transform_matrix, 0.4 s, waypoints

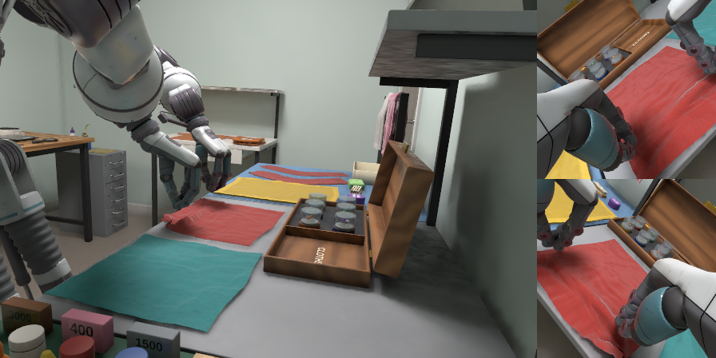R 409 4 840, -1 0 -100, 99 17 -1, 0, tips 20 53 153, 31 61 155, 7 59 154. L 450 196 837, 0 -1 -100, -90 44 0, 0, tips 20 -51 152, 30 -65 155, 6 -63 154. Camera 648 -844 1096, -3 98 -22, 100 5 6
right matrix: -0.166 0.986 -0.007 0.409 0.986 0.166 0.001 0.004 0.002 -0.007 -1.000 0.840; gripper: 0.000; thumb: 0.020 0.053 0.153; index: 0.031 0.061 0.155; middle: 0.007 0.059 0.154
left matrix: -0.443 -0.896 -0.002 0.450 -0.896 0.443 -0.015 0.196 0.014 -0.005 -1.000 0.837; gripper: 0.000; thumb: 0.020 -0.051 0.152; index: 0.030 -0.065 0.155; middle: 0.006 -0.063 0.154

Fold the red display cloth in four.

right matrix: -0.086 0.996 -0.009 0.410 0.996 0.086 0.001 0.013 0.002 -0.009 -1.000 0.835; thumb: 0.026 0.086 0.137; index: 0.028 0.038 0.144; middle: 0.007 0.050 0.149
left matrix: -0.318 -0.948 0.004 0.448 -0.948 0.318 -0.012 0.188 0.010 -0.008 -1.000 0.831; thumb: 0.021 -0.054 0.152; index: 0.030 -0.063 0.154; middle: 0.006 -0.062 0.154
